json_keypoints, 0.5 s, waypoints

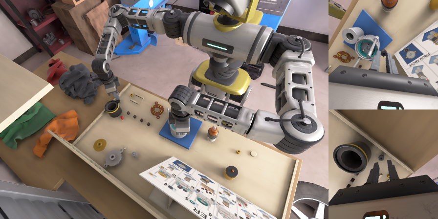R 352 -422 902, 0 0 -100, -62 -78 0, 24. L 381 9 983, 0 0 -100, 83 55 1, 17. Base. Camera 628 167 1586, -40 -38 -83, -55 83 -11
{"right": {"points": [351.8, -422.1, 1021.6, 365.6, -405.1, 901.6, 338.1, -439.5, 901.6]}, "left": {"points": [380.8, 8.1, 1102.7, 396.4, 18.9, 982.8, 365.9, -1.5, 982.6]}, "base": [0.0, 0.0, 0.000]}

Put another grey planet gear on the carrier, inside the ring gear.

{"right": {"points": [351.8, -420.9, 1021.6, 365.5, -404.0, 901.5, 338.1, -438.5, 901.6]}, "left": {"points": [339.0, -24.3, 1092.8, 351.4, -18.9, 972.8, 326.4, -29.7, 972.8]}}
